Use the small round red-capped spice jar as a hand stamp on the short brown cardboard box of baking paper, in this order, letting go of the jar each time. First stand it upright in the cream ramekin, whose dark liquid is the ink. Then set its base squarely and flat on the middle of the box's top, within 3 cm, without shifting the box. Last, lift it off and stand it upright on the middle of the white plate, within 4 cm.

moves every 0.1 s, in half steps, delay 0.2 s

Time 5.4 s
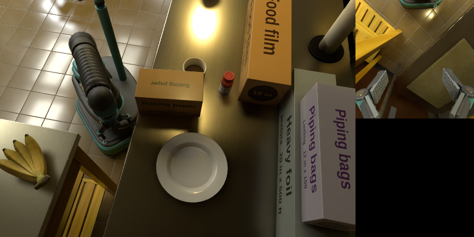C564 R443728347500600500583500555096e406703430

hold
R500494500
R500482500e500482500
R500468500e500464500
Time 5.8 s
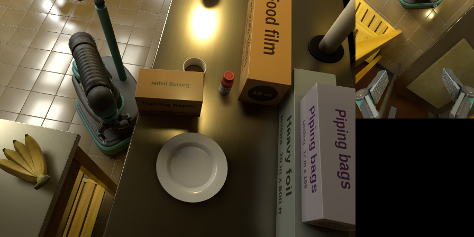C564 R443727347500600500583500555096e406703430

R500454500e500456500
R500448500e501458497
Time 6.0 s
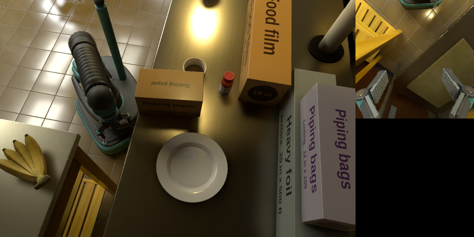C564 R443724347500600500583500555096e406700430

R500450500e501458497
R500456500e501458497
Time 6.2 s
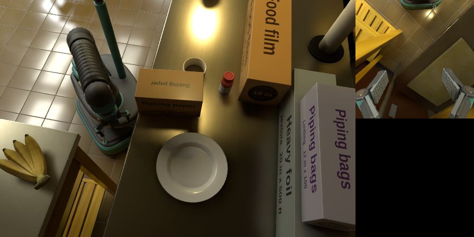C564 R443718347500600500583500555096e406695429

R500458500e500458500
R500458500e500458500
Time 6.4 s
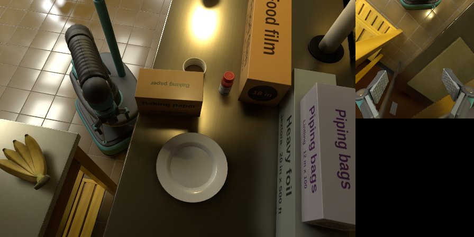C564 R443713347500600500583500555096e406691429

R500460500e500458500
R500468500e499458504
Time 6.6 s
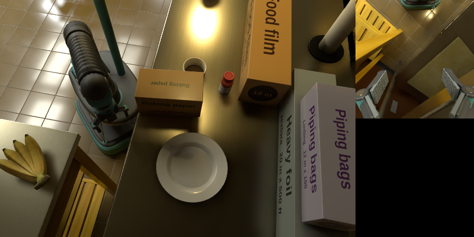C564 R443709347500600500583500555096e406686429

R500482500e497468505
hold
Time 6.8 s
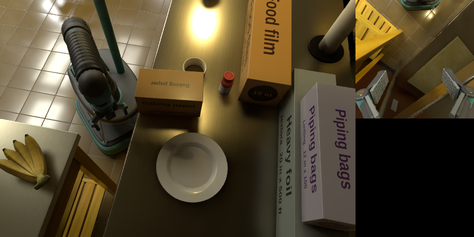C564 R443705347500600500583500555096e406682429

hold
hold
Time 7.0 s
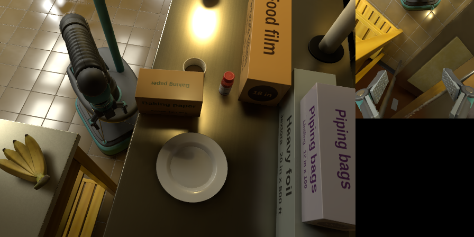C564 R443704347500600500583500555096e406680430

hold
hold
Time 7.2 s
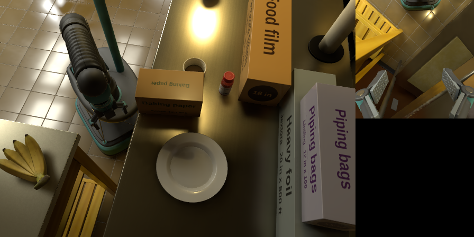C564 R443704347500600500583500555096e406680430

R498488494496486501500
R498476488492470501500
R501468485490458501500
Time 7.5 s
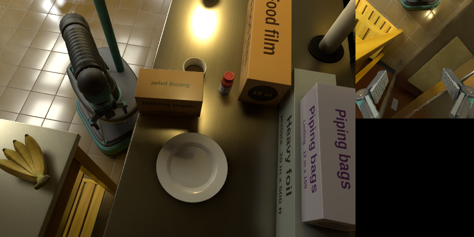C564 R443704347500600500583500556096e406680429

R502464482489450504500
R506458479487444504500
